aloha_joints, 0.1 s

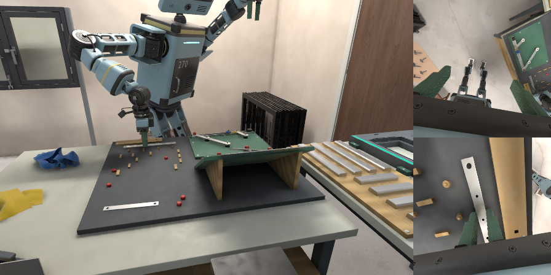R joints 90 105 -114 118 74 -54 157, 212 -539 33, 0 0 -100, -64 77 0, 16. L joints 142 0 -87 46 -64 115 -126, 483 16 556, 0 0 -100, 0 -100 0, 110. Torso joints 482. Base. Camera 900 -1250 445, -44 82 -38, 88 47 0
[2.472, -0.007, -1.519, 0.811, -1.112, 2.015, -2.200, 1.00, 1.570, 1.840, -1.984, 2.053, 1.284, -0.939, 2.742, 0.15, 0.482, 0.000, 0.000, 0.000]

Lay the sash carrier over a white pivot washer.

[2.472, -0.007, -1.519, 0.811, -1.112, 2.015, -2.199, 1.00, 1.577, 1.887, -1.917, 2.093, 1.318, -1.010, 2.715, 0.00, 0.482, 0.000, 0.000, 0.000]
